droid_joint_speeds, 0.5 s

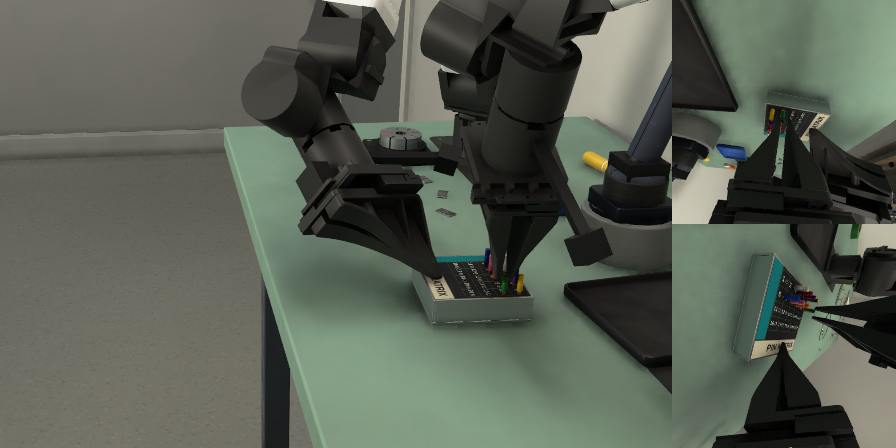R joints 46 25 114 9 42 26, 238 82 34, -28 78 -56, -42 43 80, 0. L joints 49 -20 136 47 74 -43, 186 127 53, -3 -38 -92, 100 -8 0, 9. Camera 486 815 397, -20 -90 -39, -98 20 3

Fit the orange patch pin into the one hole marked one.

[0.00, 0.00, 0.00, 0.00, 0.00, 0.00, 1.00, 0.15, 0.09, -0.15, 0.03, 0.03, 0.13, 0.88]
